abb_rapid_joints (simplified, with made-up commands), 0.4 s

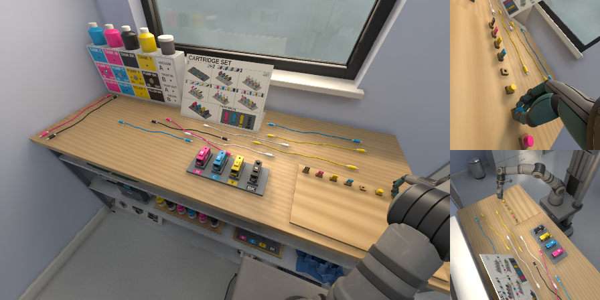R joints 15 38 -38 78 62 74 -100, 499 -241 32, 0 0 -100, 84 55 0, 7, tips 13 28 105, 20 47 105, 5 48 106. Torso joints 379. Base. Camera 15 187 553, 65 25 -72, 36 -93 0
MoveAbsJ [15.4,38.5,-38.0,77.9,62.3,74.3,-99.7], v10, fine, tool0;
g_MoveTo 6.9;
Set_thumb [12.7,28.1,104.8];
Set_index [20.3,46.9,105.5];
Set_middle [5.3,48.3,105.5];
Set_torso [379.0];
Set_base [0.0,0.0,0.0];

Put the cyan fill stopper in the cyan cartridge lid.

MoveAbsJ [14.3,35.8,-38.7,76.5,60.2,76.4,-96.5], v50, fine, tool0;
g_MoveTo 0.0;
Set_thumb [13.8,41.1,100.3];
Set_index [19.1,41.0,103.4];
Set_middle [4.7,42.4,102.7];
